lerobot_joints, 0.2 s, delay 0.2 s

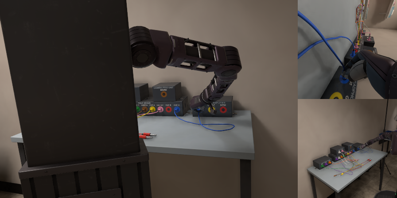R joints 37 77 -68 73 0 18 14, 509 -487 45, 68 -38 -63, 49 87 0, 0, tips 13 30 104, 14 45 105, 5 36 58, -8 34 52, -18 33 47. Torso joints 646. Base. Camera -656 -74 363, 97 -14 -19, -16 -98 -8
{"j1.pos": 36.7, "j2.pos": 77.0, "j3.pos": -68.2, "j4.pos": 73.0, "j5.pos": -0.4, "j6.pos": 17.6, "j7.pos": 13.9, "grip.pos": 0, "thumb_x.pos": 13.2, "thumb_y.pos": 30.2, "thumb_z.pos": 103.8, "index_x.pos": 13.8, "index_y.pos": 45.0, "index_z.pos": 104.9, "middle_x.pos": 5.4, "middle_y.pos": 36.3, "middle_z.pos": 57.9, "ring_x.pos": -8.3, "ring_y.pos": 33.5, "ring_z.pos": 52.0, "little_x.pos": -18.0, "little_y.pos": 33.3, "little_z.pos": 47.0, "t1.pos": 646.2, "forward.pos": 0.0, "left.pos": 0.0, "turn_left.pos": 0.0}

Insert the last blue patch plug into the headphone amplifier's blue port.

{"j1.pos": 42.5, "j2.pos": 72.5, "j3.pos": -71.8, "j4.pos": 63.3, "j5.pos": -5.3, "j6.pos": 22.3, "j7.pos": 18.4, "grip.pos": 1, "thumb_x.pos": 14.8, "thumb_y.pos": 44.6, "thumb_z.pos": 98.9, "index_x.pos": 16.6, "index_y.pos": 30.3, "index_z.pos": 99.0, "middle_x.pos": 5.4, "middle_y.pos": 36.3, "middle_z.pos": 54.7, "ring_x.pos": -8.3, "ring_y.pos": 34.0, "ring_z.pos": 49.4, "little_x.pos": -18.1, "little_y.pos": 34.4, "little_z.pos": 44.1, "t1.pos": 646.1, "forward.pos": 0.0, "left.pos": 0.0, "turn_left.pos": 0.0}
